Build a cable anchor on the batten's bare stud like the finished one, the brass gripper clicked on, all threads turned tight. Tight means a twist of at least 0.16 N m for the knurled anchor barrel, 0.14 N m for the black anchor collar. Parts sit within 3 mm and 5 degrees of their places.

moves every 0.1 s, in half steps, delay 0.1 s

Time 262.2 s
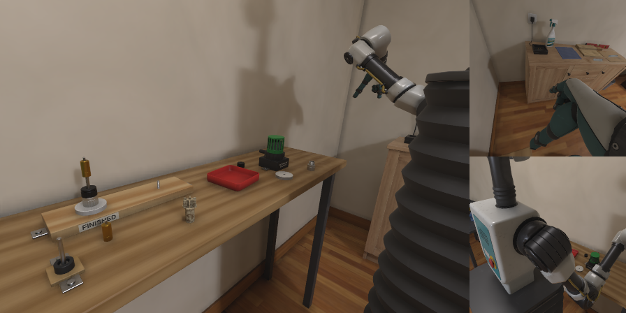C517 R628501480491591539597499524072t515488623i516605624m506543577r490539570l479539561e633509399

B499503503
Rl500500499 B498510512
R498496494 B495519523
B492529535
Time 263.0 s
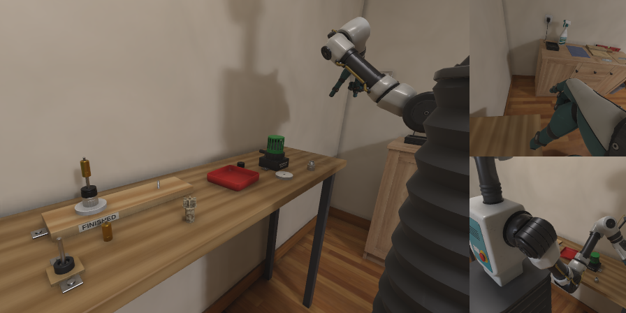C517 R588501460484591537591499542072t515488623i516605624m506543574r490540566l479539560e608509381

B483553565
B483553565
B484552563
B486548558
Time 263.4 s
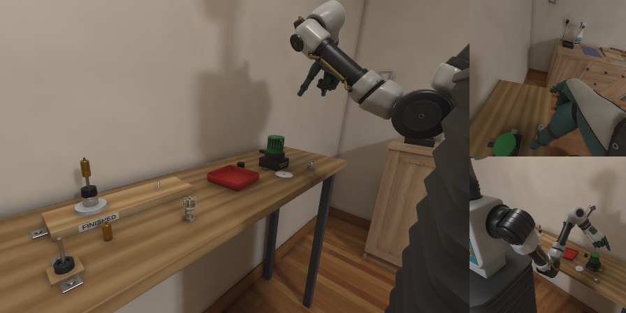C517 R552501433478591534581498559072t515488623i516605624m506543574r490540566l479539560e586509360

B488542550
B490535541
B492527532
B495516521
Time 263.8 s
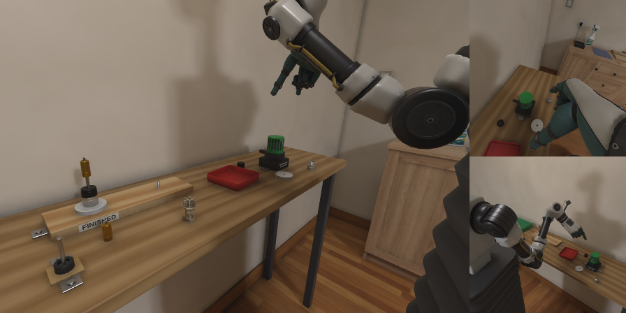C517 R530501410474591531573498568072t515488623i516605624m506543574r490540566l479539560e574509342

B498507509
hold
hold
hold
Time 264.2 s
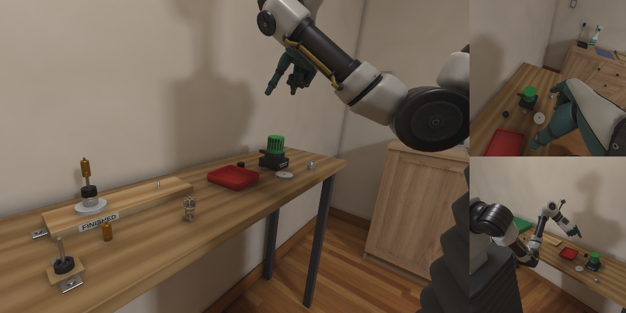C517 R528502408473591530572499570072t515488623i516605624m506543574r490540566l479539560e573509340

hold
hold
hold
hold
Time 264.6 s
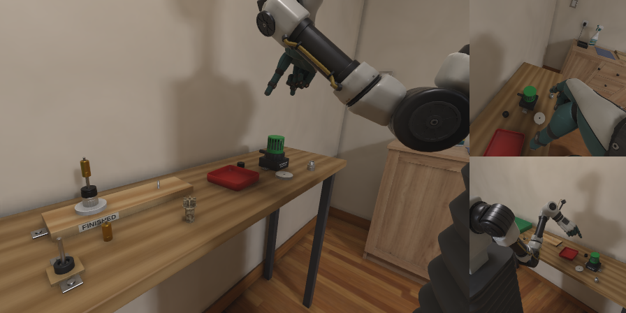C517 R527501408473591530572499570072t515488623i516605624m506543574r490540566l479539560e572509340

hold
hold
R502500498
R504508502502498500500
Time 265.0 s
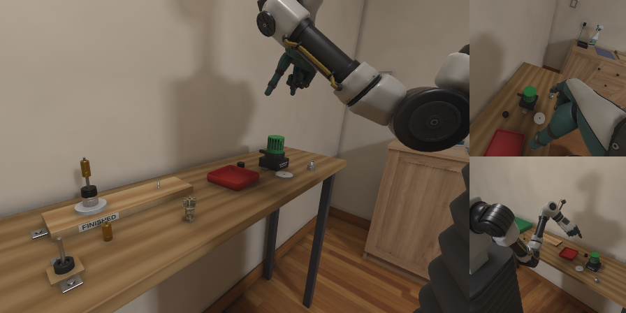C517 R528502408473591530572499570072t515488623i516605624m506543574r490540566l479539560e573509340

R509520509506498500500
R515532517510496501500
R523544522512494503500
R528556526514492503500
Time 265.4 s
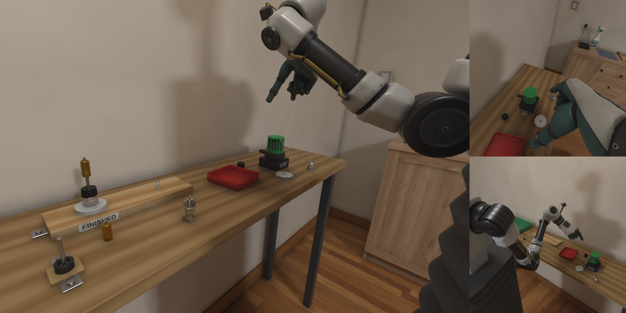C517 R530508411472590534570495571072t515488623i516605624m506543574r490540566l479539560e580512340

R532564526514490505500
R537570523514488505500
R539572517512486507500
R541576513509484509500
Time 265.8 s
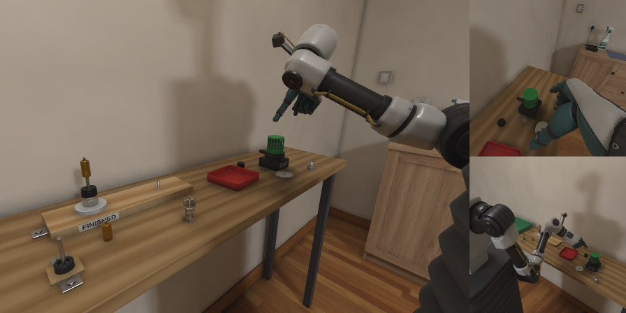C517 R538524417465585539563491577072t515488623i516605624m506543574r490540566l479539560e599516340

R542572507505482510500
R544570499503482510500
R543564493501482510500
R539558489497484510500
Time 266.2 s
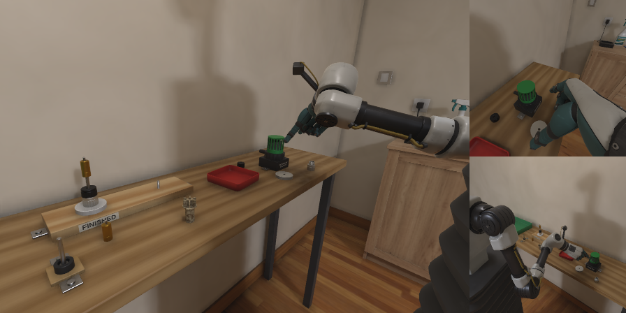C517 R545536417456582537555493583072t515488623i516605624m506543574r490540566l479539560e620515340

R535550486495484510500
R531540484495488508500
R525528486496490506500
R515518489496494506500
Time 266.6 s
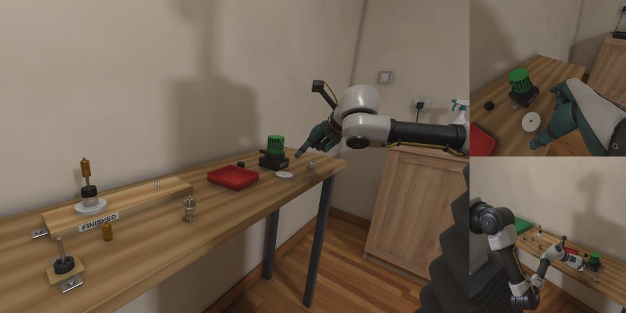C517 R551545415448580530548499588072t515488623i516605624m506543574r490540566l479539560e634512340

R506508494
hold
R500500498
hold
hold
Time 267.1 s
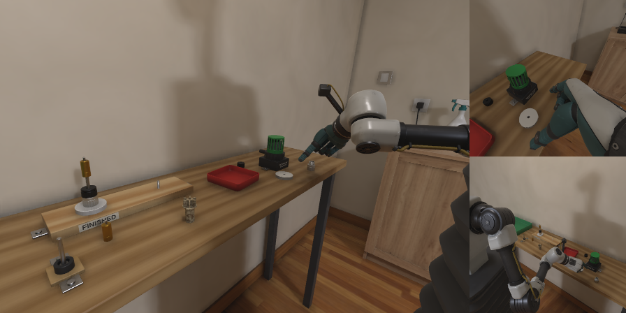C517 R552546414446580528547500588072t515488623i516605624m506543574r490540566l479539560e637511340

hold
hold
R496496498
hold
R496496498
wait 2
R490508503t500509501i500491501
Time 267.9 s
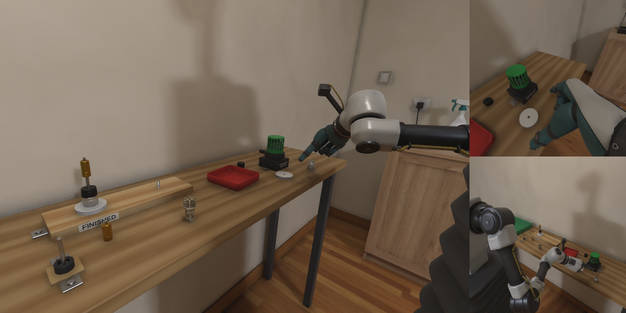C517 R552546414446580528547500588072t515488623i516605624m506543574r490540566l479539560e637511340

R483522507t500512501i500489501
R473536512t500510501
R469544516t500505500i500494500
R467546516t500506501i500493501
